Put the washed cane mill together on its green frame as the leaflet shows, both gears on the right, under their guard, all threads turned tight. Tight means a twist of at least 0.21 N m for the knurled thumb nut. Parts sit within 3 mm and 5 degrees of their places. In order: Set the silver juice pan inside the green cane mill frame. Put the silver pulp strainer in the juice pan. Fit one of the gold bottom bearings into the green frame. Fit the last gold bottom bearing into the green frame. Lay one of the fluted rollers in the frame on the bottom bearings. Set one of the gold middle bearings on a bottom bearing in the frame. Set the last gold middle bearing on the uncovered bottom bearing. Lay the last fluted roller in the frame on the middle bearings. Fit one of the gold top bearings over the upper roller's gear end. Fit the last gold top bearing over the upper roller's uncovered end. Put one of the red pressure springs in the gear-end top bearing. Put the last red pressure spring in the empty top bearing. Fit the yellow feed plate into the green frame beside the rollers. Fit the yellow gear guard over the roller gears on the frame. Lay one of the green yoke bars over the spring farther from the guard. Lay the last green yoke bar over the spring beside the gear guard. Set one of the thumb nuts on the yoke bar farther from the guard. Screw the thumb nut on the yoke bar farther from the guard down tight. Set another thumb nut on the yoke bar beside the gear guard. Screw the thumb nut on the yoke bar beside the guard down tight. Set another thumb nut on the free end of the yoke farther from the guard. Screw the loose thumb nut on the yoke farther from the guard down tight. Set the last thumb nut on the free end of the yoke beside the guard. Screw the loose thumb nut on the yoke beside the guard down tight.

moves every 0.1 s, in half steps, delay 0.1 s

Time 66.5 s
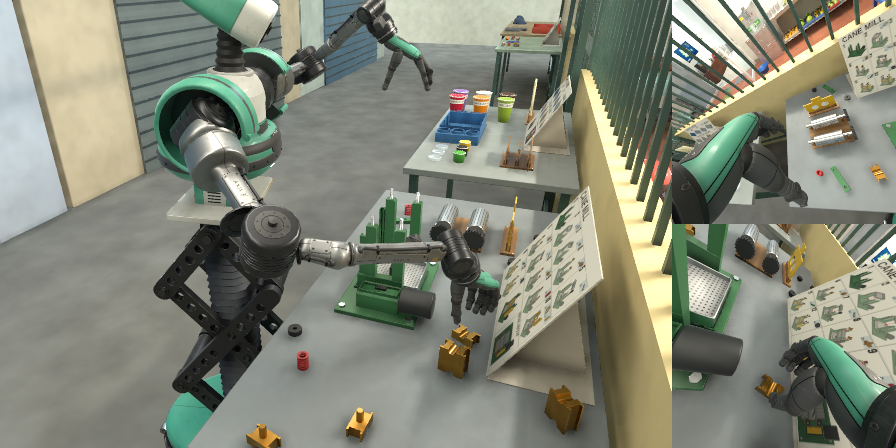C526 R566661468499600501569500573042t515518625i521576625m504575626r488576622l472578609e471599432 L547571607499600500400499503096t515512623i521394624m504394625r487393622l472396602e477565665

R499516497
R497532497498502499500
R497540497
R499540497501502498500
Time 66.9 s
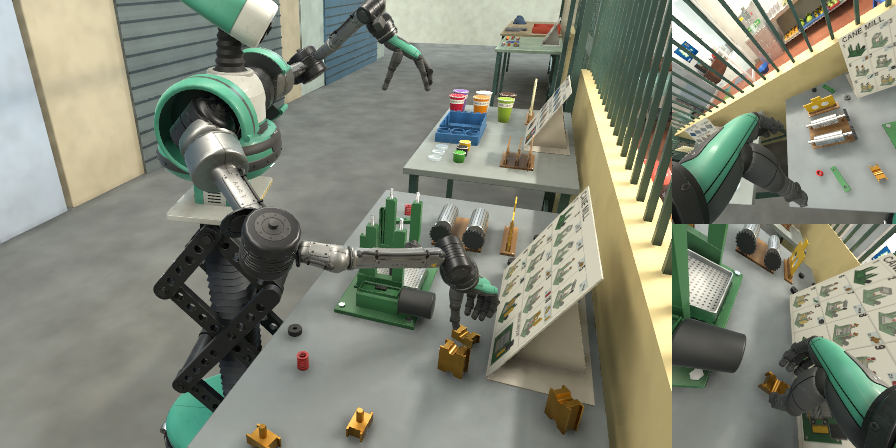C526 R565666467499600500569501572042t515518625i521576625m504575626r488576622l472578609e471601433 L547571607499600500400499503096t515512623i521394624m504394625r487393622l472396602e477565665

R498538499
R500530500
R500516500
hold
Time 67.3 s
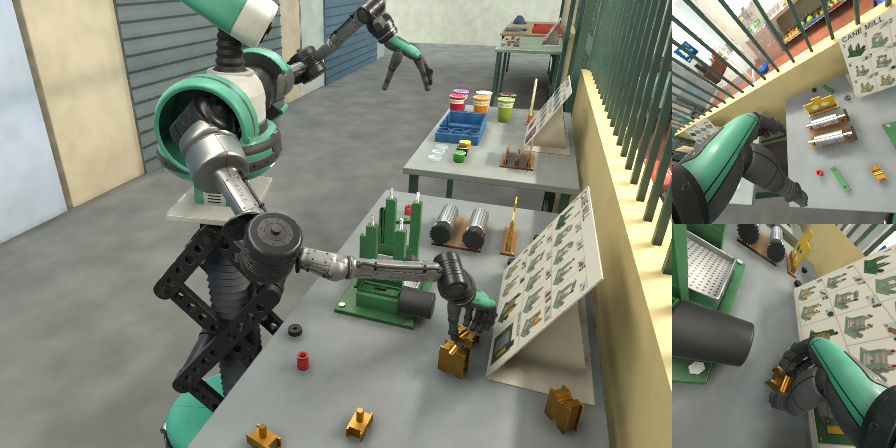C526 R565673467500600501570500572042t515518625i521576625m504575626r488576622l472578609e471603435 L547571607499600500400499503096t515512623i521394624m504394625r487393622l472396602e477565665

hold
Rt500504500i500498500m500497500r500496500l500496500
Rt500507500i500492500m500491500r500491500l500494500
Ri500489500m500492500r500494500l500494500
Rt500506500i500496500m500494500r500494500l500494500
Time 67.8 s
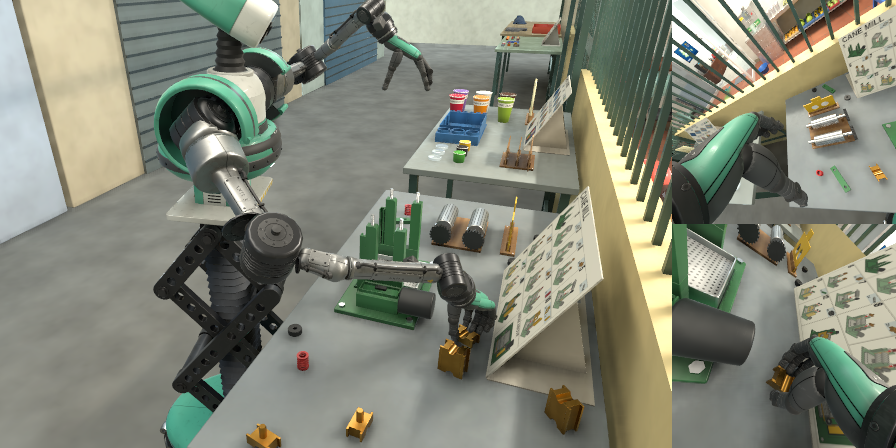C526 R565673467500600500570500572030t515524625i521569625m504568626r488569622l472572609e471604435 L547571607499600500400499503096t515512623i521394624m504394625r487393622l472396602e477565665

Rt500505500i500501500m500496500r500496500l500495500
Rt500501500i500499500m500499500r500495500l500494500
Rt501511497i500493499m500497499r500495500l500494500
Rt502521493i499487497m500494497r500496499
